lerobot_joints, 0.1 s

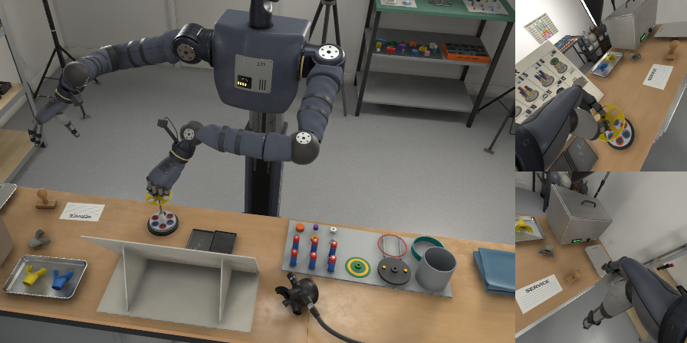R joints -7 71 21 114 44 -93 60, 440 -541 234, 0 0 -100, 65 -76 0, 96, tips 15 -12 123, 21 106 124, 4 106 125, -13 107 122, -28 104 102. L joints 74 2 -88 91 43 -66 76, 490 -187 152, -9 -21 -97, -92 38 0, 2, tips 17 -35 124, 17 -59 125, 7 -45 63, -10 -43 56, -22 -42 51. Torso joints 829. Base. Camera 1375 335 1112, -73 -18 -66, -26 96 3
{"right_j1.pos": -7.0, "right_j2.pos": 70.8, "right_j3.pos": 21.5, "right_j4.pos": 114.5, "right_j5.pos": 43.6, "right_j6.pos": -93.2, "right_j7.pos": 60.1, "right_grip.pos": 100, "right_thumb_x.pos": 14.9, "right_thumb_y.pos": -12.0, "right_thumb_z.pos": 123.1, "right_index_x.pos": 21.1, "right_index_y.pos": 105.7, "right_index_z.pos": 124.2, "right_middle_x.pos": 4.0, "right_middle_y.pos": 106.2, "right_middle_z.pos": 125.3, "right_ring_x.pos": -12.5, "right_ring_y.pos": 106.7, "right_ring_z.pos": 121.6, "right_little_x.pos": -28.1, "right_little_y.pos": 104.4, "right_little_z.pos": 102.2, "left_j1.pos": 73.9, "left_j2.pos": 2.1, "left_j3.pos": -88.5, "left_j4.pos": 90.7, "left_j5.pos": 43.0, "left_j6.pos": -66.3, "left_j7.pos": 76.5, "left_grip.pos": 2, "left_thumb_x.pos": 16.6, "left_thumb_y.pos": -34.7, "left_thumb_z.pos": 123.9, "left_index_x.pos": 16.5, "left_index_y.pos": -58.6, "left_index_z.pos": 125.1, "left_middle_x.pos": 6.6, "left_middle_y.pos": -44.8, "left_middle_z.pos": 62.8, "left_ring_x.pos": -10.5, "left_ring_y.pos": -42.7, "left_ring_z.pos": 56.1, "left_little_x.pos": -22.0, "left_little_y.pos": -41.7, "left_little_z.pos": 50.8, "t1.pos": 829.0, "forward.pos": 0.0, "left.pos": 0.0, "turn_left.pos": 0.0}

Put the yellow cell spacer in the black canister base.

{"right_j1.pos": -7.0, "right_j2.pos": 70.8, "right_j3.pos": 21.4, "right_j4.pos": 114.4, "right_j5.pos": 43.6, "right_j6.pos": -93.1, "right_j7.pos": 60.1, "right_grip.pos": 100, "right_thumb_x.pos": 14.9, "right_thumb_y.pos": -11.9, "right_thumb_z.pos": 123.1, "right_index_x.pos": 21.1, "right_index_y.pos": 105.6, "right_index_z.pos": 124.3, "right_middle_x.pos": 3.9, "right_middle_y.pos": 106.2, "right_middle_z.pos": 125.3, "right_ring_x.pos": -12.6, "right_ring_y.pos": 106.7, "right_ring_z.pos": 121.6, "right_little_x.pos": -28.2, "right_little_y.pos": 104.3, "right_little_z.pos": 102.2, "left_j1.pos": 73.9, "left_j2.pos": 2.0, "left_j3.pos": -88.5, "left_j4.pos": 90.5, "left_j5.pos": 42.9, "left_j6.pos": -66.2, "left_j7.pos": 76.5, "left_grip.pos": 0, "left_thumb_x.pos": 18.4, "left_thumb_y.pos": -51.8, "left_thumb_z.pos": 117.9, "left_index_x.pos": 18.6, "left_index_y.pos": -42.6, "left_index_z.pos": 118.1, "left_middle_x.pos": 6.6, "left_middle_y.pos": -44.8, "left_middle_z.pos": 62.7, "left_ring_x.pos": -10.7, "left_ring_y.pos": -43.0, "left_ring_z.pos": 56.0, "left_little_x.pos": -21.5, "left_little_y.pos": -41.3, "left_little_z.pos": 51.2, "t1.pos": 829.0, "forward.pos": 0.0, "left.pos": 0.0, "turn_left.pos": 0.0}
